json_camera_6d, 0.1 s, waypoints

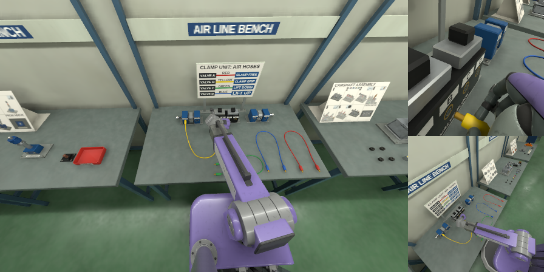R 147 -93 1051, -5 14 99, 99 -10 7, 0, tips 18 36 105, 19 58 103, 7 33 70, -8 29 65, -17 31 57. Base. Camera 855, 0 -57 -82
{"arm": {"position": [0.147, -0.093, 1.051], "rotation": [-0.104, -0.985, 0.135, 0.993, -0.096, 0.067], "gripper": 0.000, "thumb": [0.018, 0.036, 0.105], "index": [0.019, 0.058, 0.103], "middle": [0.007, 0.033, 0.070], "ring": [-0.008, 0.029, 0.065], "little": [-0.017, 0.031, 0.057]}, "base": [0.000, 0.000, 0.000]}

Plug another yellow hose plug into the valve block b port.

{"arm": {"position": [0.147, -0.098, 1.054], "rotation": [-0.117, -0.979, 0.169, 0.991, -0.105, 0.077], "gripper": 0.001, "thumb": [0.022, 0.063, 0.080], "index": [0.025, 0.034, 0.081], "middle": [0.007, 0.032, 0.071], "ring": [-0.008, 0.028, 0.065], "little": [-0.016, 0.030, 0.058]}, "base": [0.000, 0.000, 0.000]}
